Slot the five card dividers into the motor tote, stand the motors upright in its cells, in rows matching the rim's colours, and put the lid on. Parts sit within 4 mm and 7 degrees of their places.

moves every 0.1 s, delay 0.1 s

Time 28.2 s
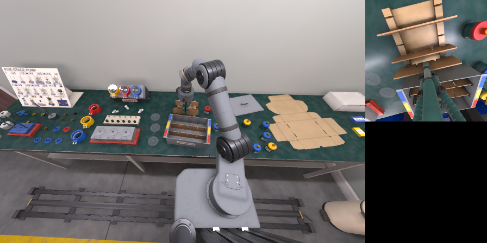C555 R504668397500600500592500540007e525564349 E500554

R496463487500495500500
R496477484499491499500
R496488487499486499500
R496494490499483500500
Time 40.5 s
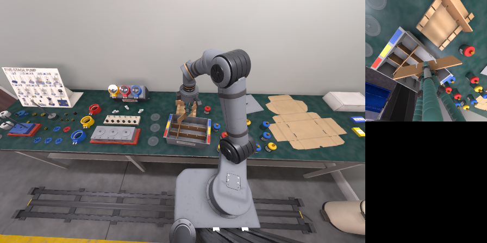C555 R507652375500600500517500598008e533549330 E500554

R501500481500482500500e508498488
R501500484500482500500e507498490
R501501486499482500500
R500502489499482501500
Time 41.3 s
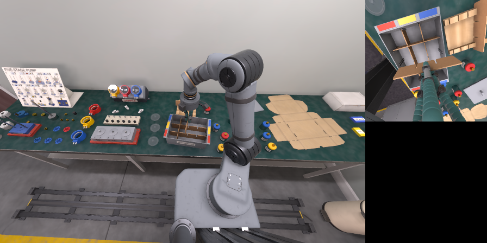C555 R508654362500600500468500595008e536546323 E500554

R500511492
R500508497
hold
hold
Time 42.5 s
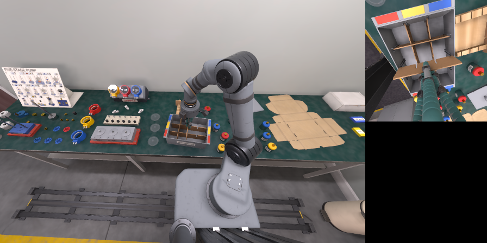C555 R508664359500600500466500594008e533550327 E500554

R500525499
R500526500
R500523500
R500519500500500500500
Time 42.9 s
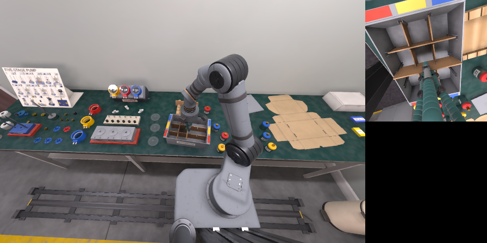C555 R508674359500600500466500594008e529554332 E500554

R500514500
R500511499
hold
hold
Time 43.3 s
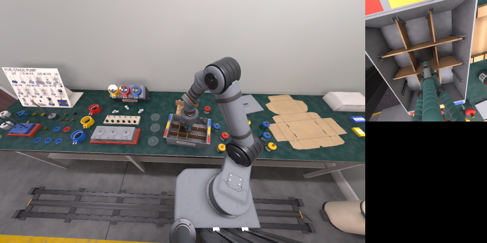C555 R508679359500600500466500594008e528557333 E500554

R500501500
hold
R500500500500500500500
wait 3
R500500500500500500512
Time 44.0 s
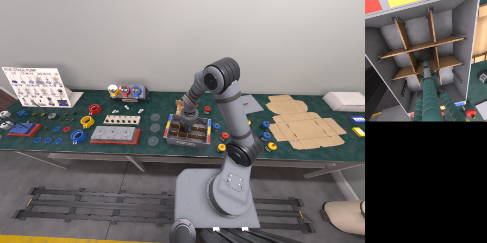C555 R508680359500600501466499594008e528557333 E500554

hold
hold
hold
hold
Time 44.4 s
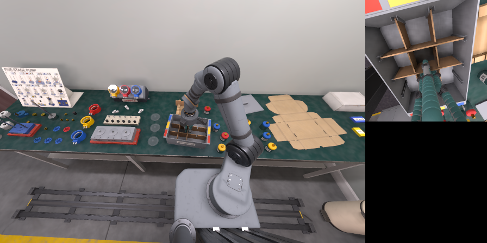C555 R508680359500600501466499594020e528557333 E500554

hold
R500493500
R500484500
R500470500
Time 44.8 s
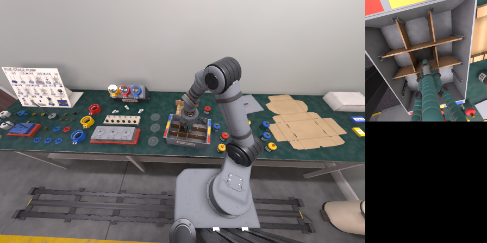C555 R508678359500600501467499594020e528556333 E500554

R500460503499500500510
R499462511499503500500
R499471518500506500500
R499483519500511499500
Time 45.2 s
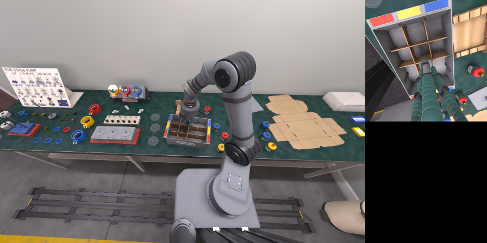C555 R508661363499600501471499596030e534549327 E500554

R500492519500516499500
R500498521500519500500
R500500525500519500500
R499500528500520500500
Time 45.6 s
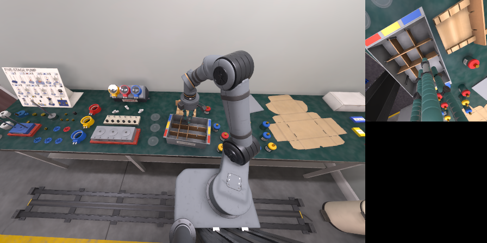C555 R508659371500600500493500600030e533550330 E500554

R499500529500520500500
R499500529501519500500
R500501529501519500500
R499500529501519500500
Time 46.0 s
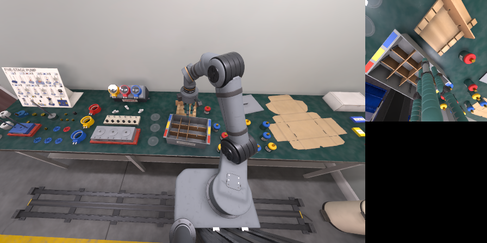C555 R508659383500600500522500598030e531554338 E500554

R499500529501519500500
R499500529501519500500
R500501529500519499500
R500501529500519499500
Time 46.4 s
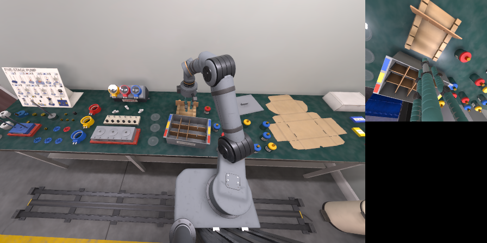C555 R508659397500600499552501585030e528562348 E500554

R499500529501519500500
R499500529502519500500
R499500528501519500500
R499501525501519500500
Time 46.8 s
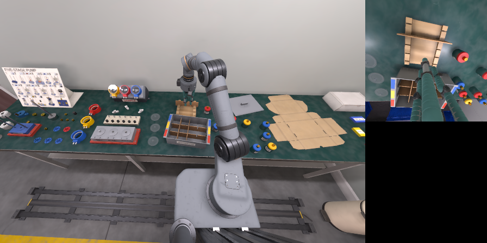C555 R508659408500600500572500569030e526568354 E500554

R500502521501518500500
R500501515501518500500
R499502514501517500500
R499507518500512500500
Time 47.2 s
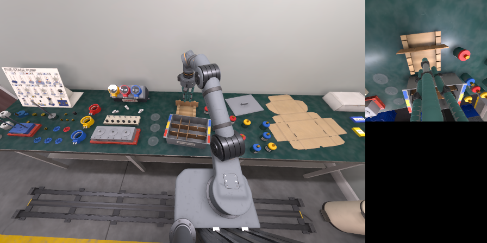C555 R508659417500600500590500544030e523577362 E500554

R499512522500505500500
R500516517
R500515508
R500508503501500500500
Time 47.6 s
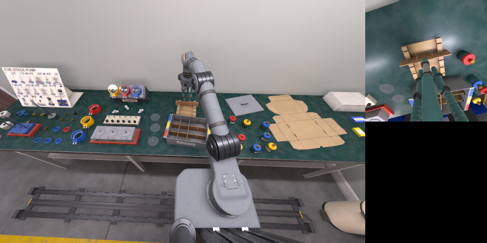C555 R508665423500600499592500540030e522587366 E500554

hold
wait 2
R500500500
hold
hold
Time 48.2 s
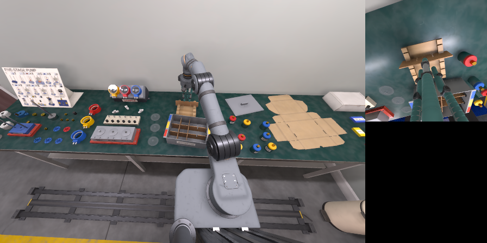C555 R508666424500600500592500540030e521589367 E500554

R500504500
R500510500500500500492
R500518501
R499524501
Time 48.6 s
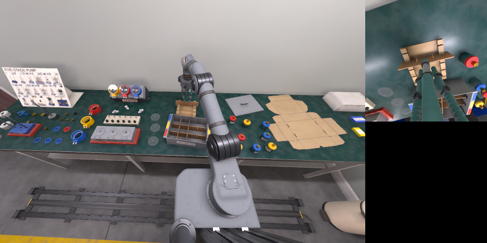C555 R508670424500600500592500540023e521590367 E500554

R500523501
R500518501500500500478
R501511501
R500506501
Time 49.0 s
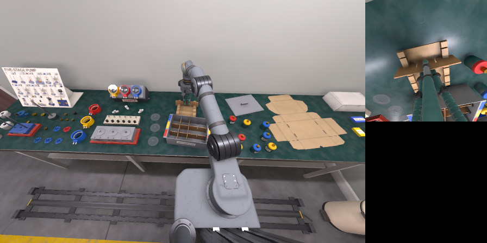C555 R508678424500600499592500540011e521594368 E500554

hold
hold
R500496500
R500488500
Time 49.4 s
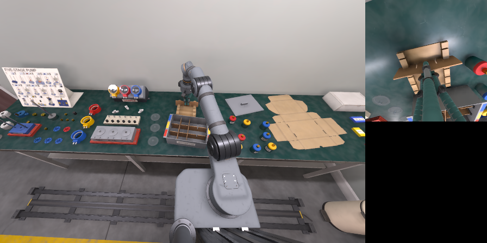C555 R508678424500600500592500540008e521594368 E500554

R500477500501500500500
R500468499
R501459495501500500500
R503455489501499500500
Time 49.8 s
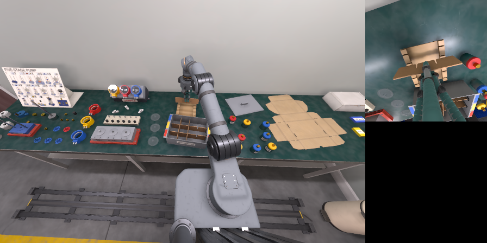C555 R508665424500600502592500540008e522586366 E500554

R505462482501496500500
R506474478500492500500
R505486479499487500500
R504493482499483500500
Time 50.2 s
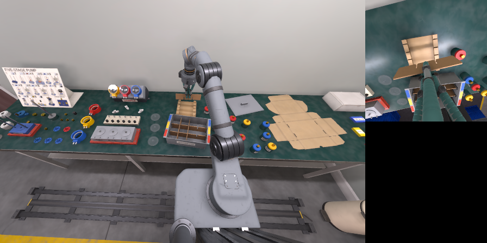C555 R510653416499600503587499550008e525570358 E500554

R504497481499481500500
R506498478499481500500e511485486
R506499474499482500500e512484483
R507500472499482500500e512483481
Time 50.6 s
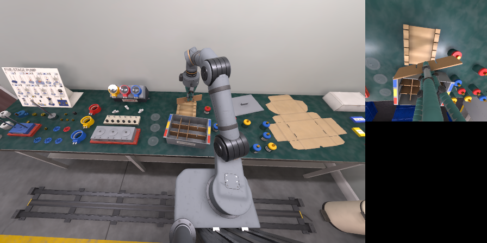C555 R512652406499600502569499572008e530563351 E500554

R507501470499482500500
R507501470499481499500
R507500471499481499500
R508500471499482500500
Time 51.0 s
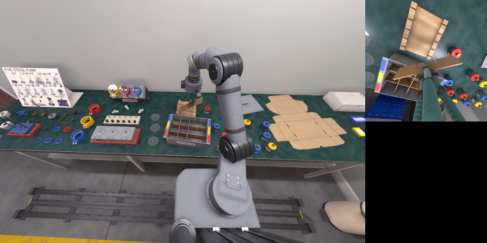C555 R515652393499600502546498589008e534556342 E500554

R508500471499482500500
R507500470499482500500
R507501471499482499500
R507501471499482499500
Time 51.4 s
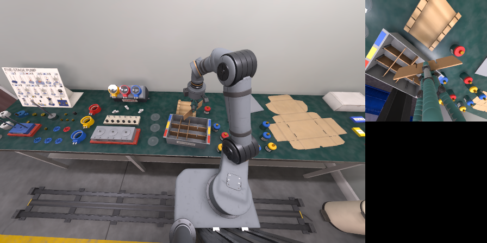C555 R518652381499600502520498598008e539550333 E500554

R507500471498481500500
R507500471498481500500
R507501473499482500500
R506501476499482500500
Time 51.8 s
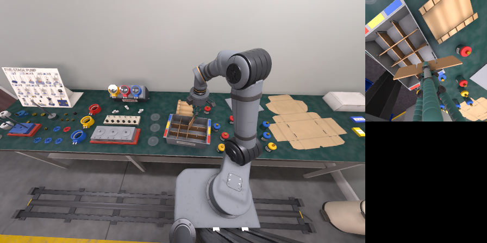C555 R521653368499600501492499600008e542546324 E500554

R505501481499482499500
R504502485499483499500
R504504483499488500500
R505507481499494500500
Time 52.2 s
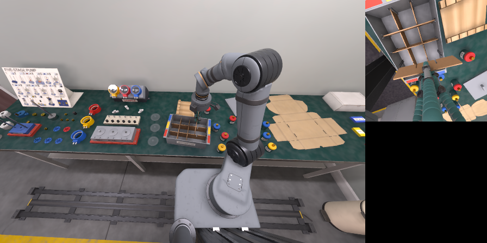C555 R523654360500600500469500595008e545544319 E500554

R504510484500498500500
R502512491
R500508497
hold
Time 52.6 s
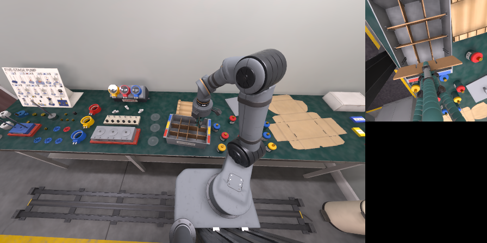C555 R524658356500600500467500594008e545544319 E500554

hold
hold
hold
R501505500
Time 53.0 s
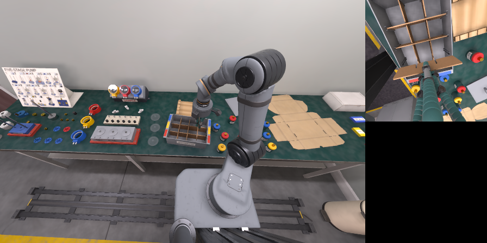C555 R524658356500600500467500594008e545544319 E500554

R501509500
R501512500501500500500
R500514500
R500519500
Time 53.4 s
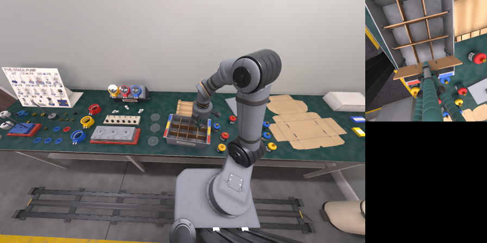C555 R524663356500600501467499594008e543546322 E500554

R500523500
R500525500
R500525499
R500523499
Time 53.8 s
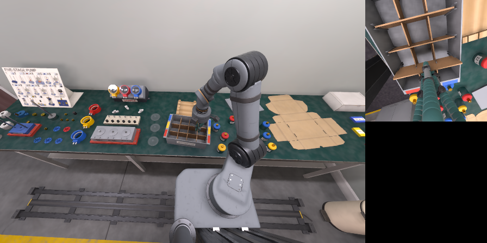C555 R524673356500600501467499594008e540550328 E500554

R500519500
R500514500
R500511500
hold
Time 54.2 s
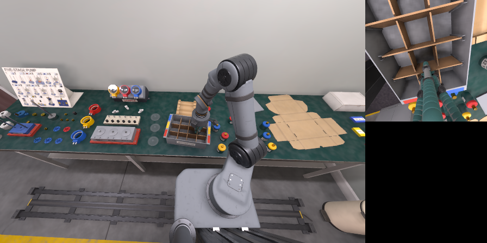C555 R524679356500600501467499594008e537554332 E500554

hold
hold
R500501500499500500512
hold
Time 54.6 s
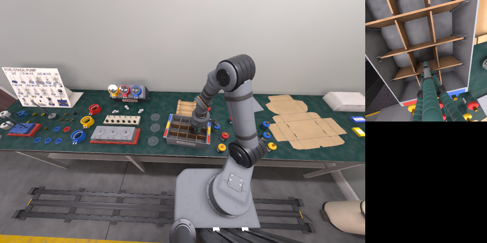C555 R524680356500600501467499594010e537554333 E500554

R500500500500500500500
hold
hold
hold
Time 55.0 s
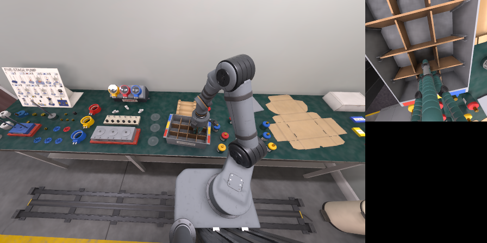C555 R524680356500600501467499594020e537554333 E500554

R500493500
R500484500
R500470500
R503459501500500500516
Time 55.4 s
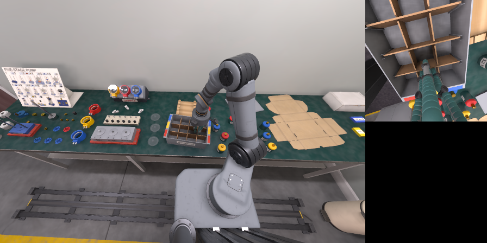C555 R524673356500600501467499594020e540550328 E500554

R512460504500503500500
R522469508499506500500
R536483513499511500500
R546493517499516500500
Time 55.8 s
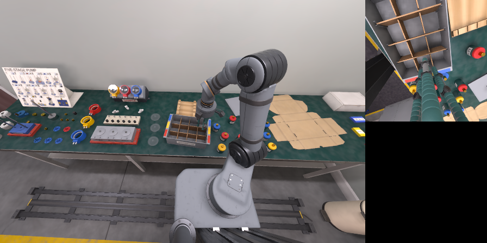C555 R533659359500600501475499597036e550545320 E500554

R549499517499518499500
R547502516500517499500
R538506513500513499500
R529510510501508500500
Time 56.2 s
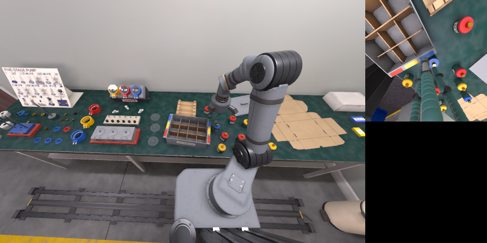C555 R553660366500600499499501600036e559546324 E500554

R517513506
R508513503500501499500
R502509501
hold
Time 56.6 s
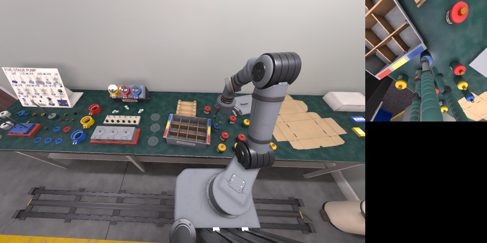C555 R558665367500600499502501600036e561549327 E500554

hold
hold
hold
hold
R502505500
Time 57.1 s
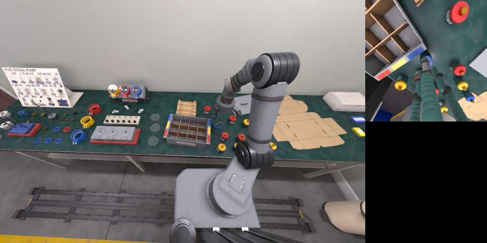C555 R557665367500600500502500600036e561549327 E500554

R503511500500500500496
R503515500
R502516500500500500465
R501512500
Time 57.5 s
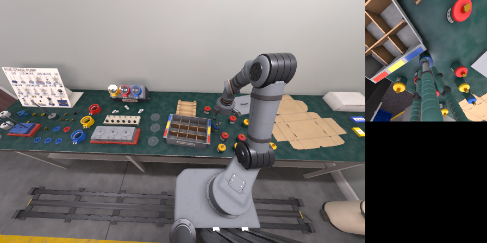C555 R558670367500600499503501600031e561551331 E500554

R500506500
hold
hold
hold
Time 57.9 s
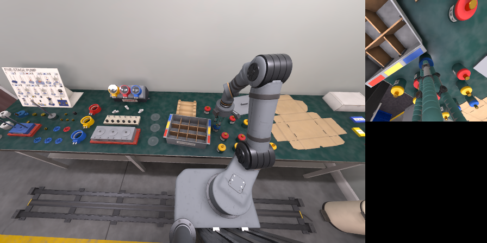C555 R559672367500600500502500600015e561552332 E500554

R500493500
R500484500
R499469501
R497456501
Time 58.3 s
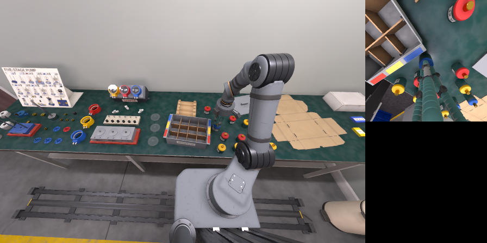C555 R558668367500600500502500600015e561549327 E500554

R490451501500502500500
R479455503500505500500
R464469505500510500500
R454484506500515500500
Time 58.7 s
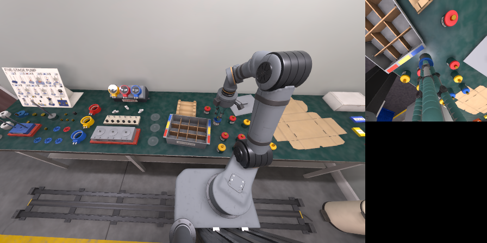C555 R552648368500600500508500600015e557544319 E500554

R456496505500515500500
R466504504500511500500e485504509
R480509502500506500500
R491511501
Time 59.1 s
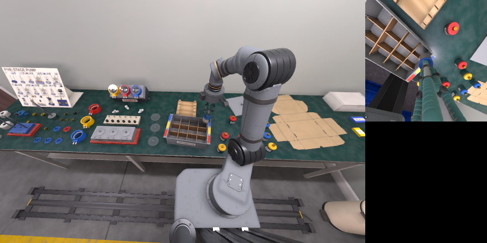C555 R536648370501600500526500596015e550545323 E500554

R496507500
R498502500
hold
hold
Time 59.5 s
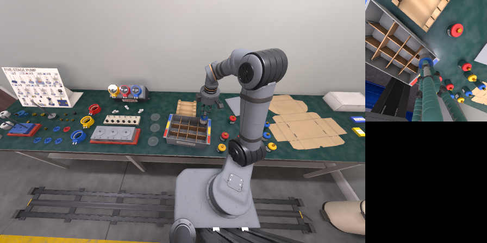C555 R534650370500600500527500596015e549545324 E500554

hold
R500504500
R500510500
R500520499
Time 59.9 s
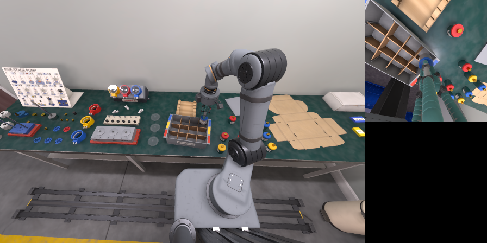C555 R534653371500600500527500596015e549546325 E500554

R500527500
R500531500
R500530499
R500524499
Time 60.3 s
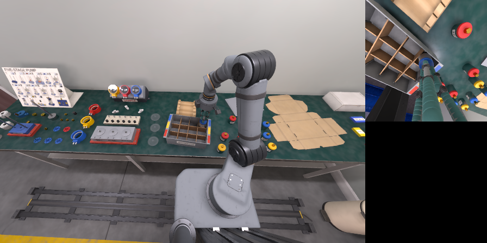C555 R534666370500600499527500596015e547550332 E500554

R500516500
R500510500
R500507499500500500510
R500504499
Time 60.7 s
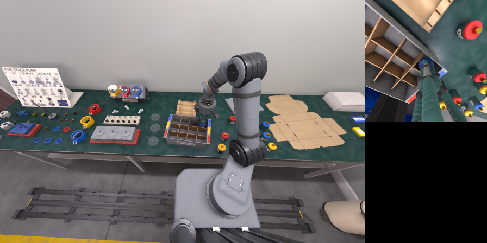C555 R533671370500600500527500596016e545553335 E500554

hold
hold
hold
hold
R500493501
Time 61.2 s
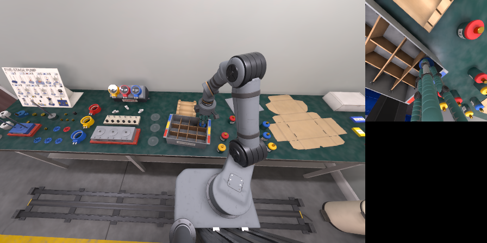C555 R533672370500600500527500596025e545553335 E500554

R501485500
R504476494
R508471486500502500511
R513476477500507500500
